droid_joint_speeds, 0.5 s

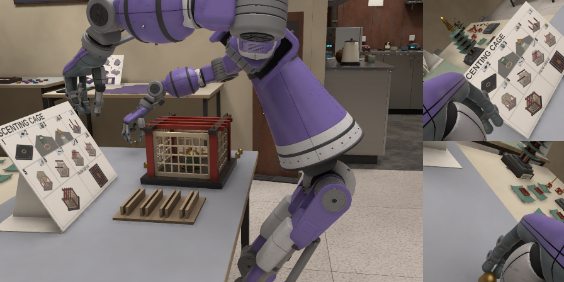R joints 78 59 -67 71 94 -41 -31, 578 -358 57, 0 0 -100, 86 51 0, 12, tips 15 33 124, 24 60 126, 6 61 125, -10 40 60. L joints 69 108 -38 119 111 -53 -10, 396 380 322, 0 0 -100, -91 42 0, 24, tips 15 -27 125, 24 -66 125, 6 -66 125, -10 -40 66. Torso joints 434. Base. Camera -23 1235 481, 17 -95 -25, -99 -17 -2

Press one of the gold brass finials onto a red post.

[0.19, 0.41, -0.05, 0.73, 0.03, -0.19, 0.18, 1.00, 0.002, 0.004, -0.002, -0.001, -0.002, -0.002, -0.002, -0.003, -0.001, 0.000, 0.002, -0.005, 0.00, 0.00, 0.00, 0.00, 0.00, 0.00, 0.00, 0.75, 0.000, 0.000, 0.000, 0.000, 0.000, 0.000, 0.000, 0.000, 0.000, 0.000, 0.000, 0.000, -0.001, 0.000, 0.000, 0.000]
